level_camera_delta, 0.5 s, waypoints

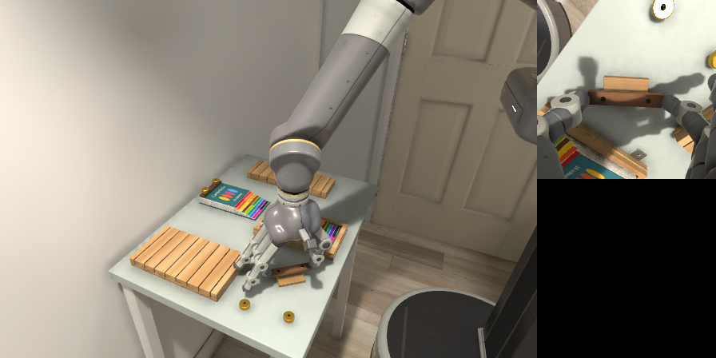R 43 556 538, 0 100 0, -97 0 -24, 85, tips 0 -56 176, 30 99 175, 0 52 178, -30 107 171. Base. Camera 599, 0 53 85, 100 1 0

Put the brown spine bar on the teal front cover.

R482458620500439498485t500510500i500500500m500486499r500502499 B500500500
